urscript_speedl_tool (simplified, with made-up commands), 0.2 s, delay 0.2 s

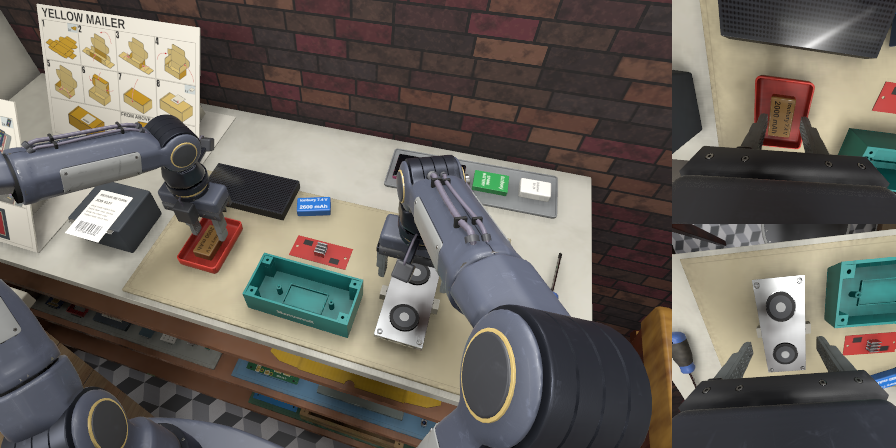R 101 647 392, 0 100 0, -95 0 32, 92. L -272 685 526, -1 100 0, 96 1 -28, 46. Base. Camera 1542, -3 79 61, 100 4 0

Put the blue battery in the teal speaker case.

right: speedl(in_tool([0.000, 0.000, 0.000, 0.00, 0.00, 0.00]), a=5)
right: rq_move(42)
left: speedl(in_tool([0.043, 0.072, -0.008, -0.01, 0.01, -0.73]), a=5)
left: rq_move(116)
set_base([0.000, 0.000, 0.00])
